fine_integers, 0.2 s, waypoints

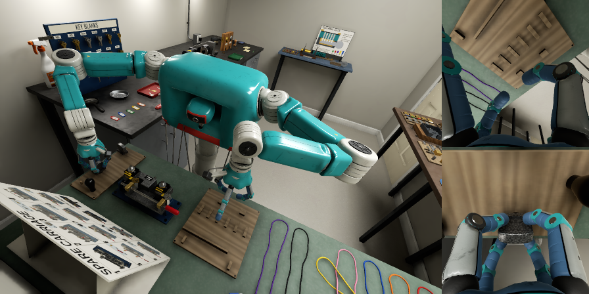R 433 -257 44, 0 0 -100, 71 -70 -1, 29, tips 0 -21 123, 22 0 123, 0 21 123, -22 0 123. L 374 271 170, 1 0 -100, 0 -100 0, 27, tips 0 20 111, 95 0 110, 0 -20 111, -96 0 109. Base. Camera 750 343 661, -73 -26 -64, -43 89 14
43256,-25713,4366,-28925,-12138,52,2880,0,-2083,12300,2199,0,12292,0,2137,12323,-2176,0,12292,37366,27087,16984,31416,40,85,2685,0,2003,11079,9499,0,10972,0,-2022,11082,-9588,0,10882,0,0,0

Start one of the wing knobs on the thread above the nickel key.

43253,-25716,4376,-28925,-12139,55,1874,0,-1526,12301,1647,0,12295,0,1601,12331,-1626,0,12296,37366,27090,16983,31415,41,87,2662,0,1997,11079,9657,0,10880,0,-2033,11076,-9560,0,10959,-1,2,1
